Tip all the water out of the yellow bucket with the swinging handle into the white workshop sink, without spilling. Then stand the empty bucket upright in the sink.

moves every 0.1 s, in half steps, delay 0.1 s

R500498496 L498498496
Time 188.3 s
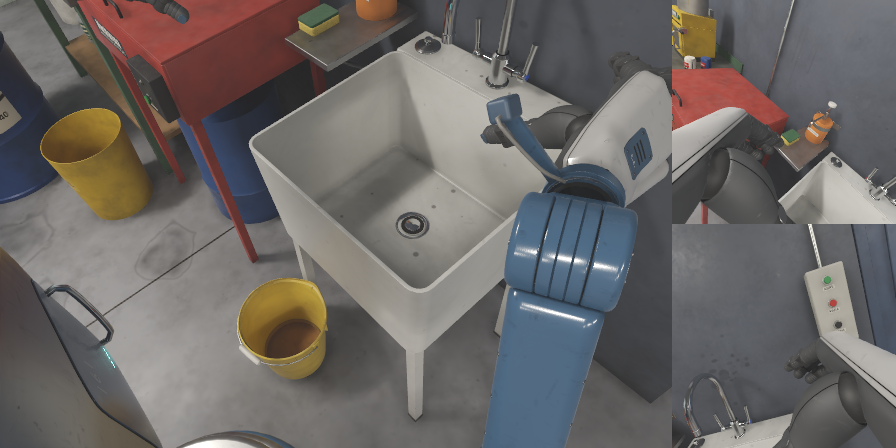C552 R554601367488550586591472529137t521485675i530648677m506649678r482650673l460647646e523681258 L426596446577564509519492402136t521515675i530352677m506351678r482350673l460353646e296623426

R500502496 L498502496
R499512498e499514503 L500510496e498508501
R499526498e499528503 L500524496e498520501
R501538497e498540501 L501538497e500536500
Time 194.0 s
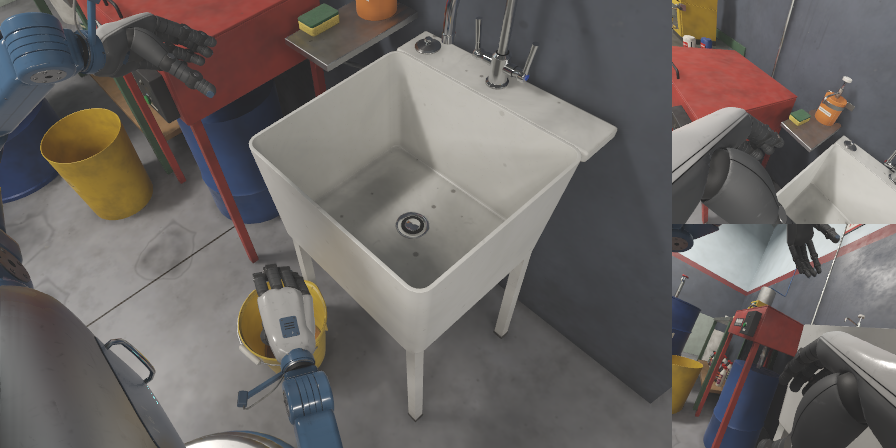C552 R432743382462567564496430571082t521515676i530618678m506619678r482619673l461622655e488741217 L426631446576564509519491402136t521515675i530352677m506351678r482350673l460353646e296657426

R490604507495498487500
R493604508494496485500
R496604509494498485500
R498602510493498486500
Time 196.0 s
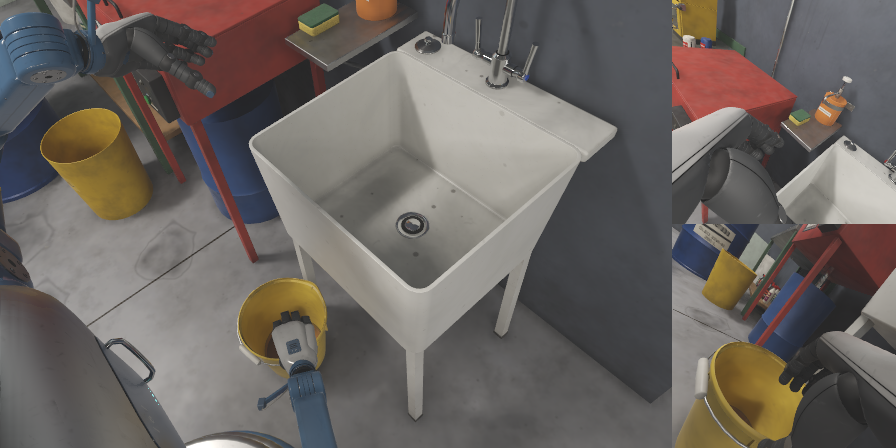C552 R431827393488592538471461587082t521515676i530618678m506619678r482619673l461622655e478745246 L426631446577564509519491402136t521515675i530352677m506351678r482350673l460353646e296656426

R498532496t500506500i500495500m500495500r500495500l500494500
R496554497i500495500m500495500r500495500l500495500
R497566499t500504500i500495500m500495500r500495500l500495500
R497570504t500504500i500495500m500495500r500495500l500495500
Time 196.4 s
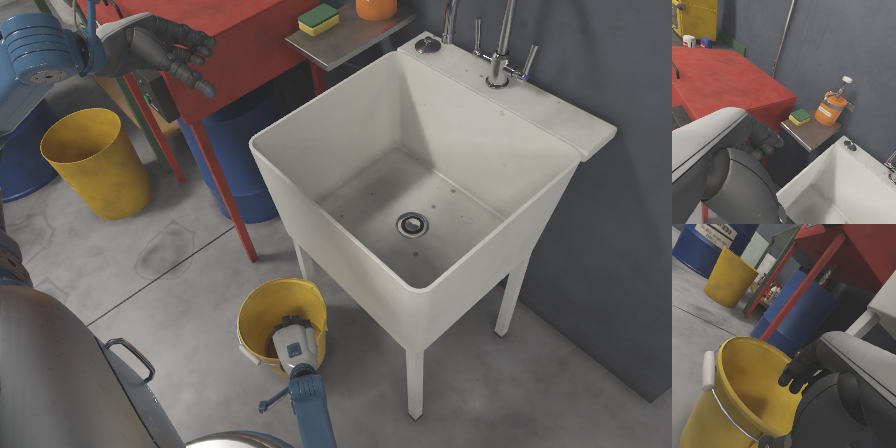C552 R430834393488592537471461587073t522520676i530614678m506614678r482614673l461616655e477745249 L426631446577564509519491402136t521515675i530352677m506351678r482350673l460353646e296656426

R498566505i500495500m500495500r500495500l500495500
R498560505t500504500i500495500m500495500r500495500l500495500
R498552505t500504500i500495500m500495500r500495500l500494500
R496544506i500495500m500495500r500495500l500494500
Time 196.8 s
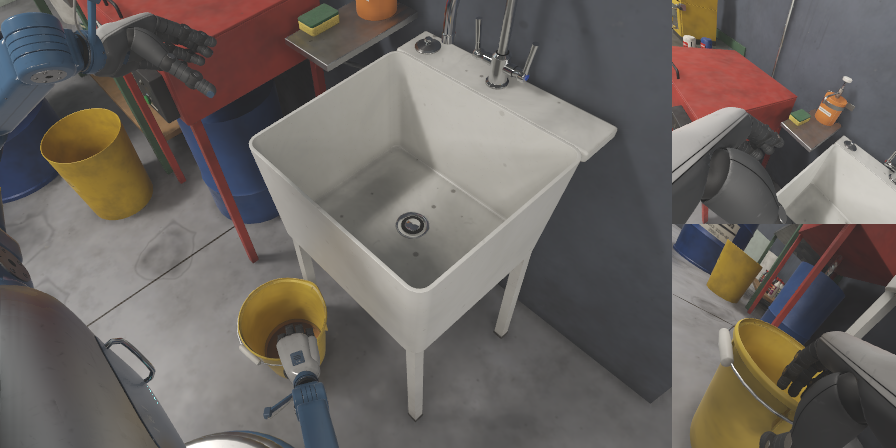C552 R429849394488592537471461587062t522524676i530607678m506608678r482608673l461610655e476743259 L426631446576564509519491402136t521515675i530352677m506351678r482350673l460353646e296656426

R499536507t500504500i500495500m500495500r500495500l500495500
R498524505t499504500i500495500m500495500r500495500l500495500
R498512501t499504500i500495500m500495500r500495500l500495500
R500500500t500504500i500495500m500495500r500495500l500495500
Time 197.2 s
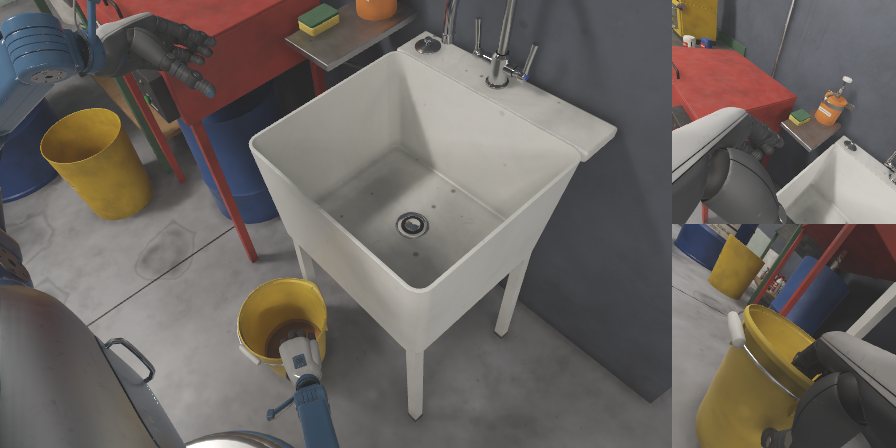C552 R429858396488592537471461587051t522529676i530601678m506601678r483601673l461602655e473742268 L426631446576564509519491402136t521515675i530352677m506351678r482350673l460353646e296656426

Rt500504500i500495500m500495500r500495500l500495500
Rt500504500i500495500m500495500r500495500l500495500
Rt500504500i500495500m500495500r500495500l500495500
Rt500504500i500495500m500495500r500495500l501495500
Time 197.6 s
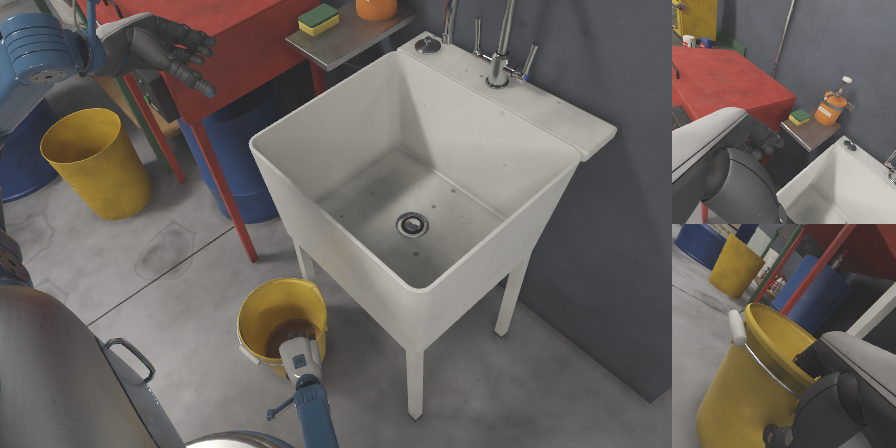C552 R429858396488592537471461587040t521534676i530594678m506594678r483595673l460596655e473742269 L426631446577564509519491402136t521515675i530352677m506351678r482350673l460353646e296656426

Rt500505500i500495500m500495500r500495500l501495500
Rt500505500i500495500m500495500r500495500l500495500
Rt500505500i500495500m500495500r500495500l499500500
Rt500505500i500495500m500495500r500495500l500501500
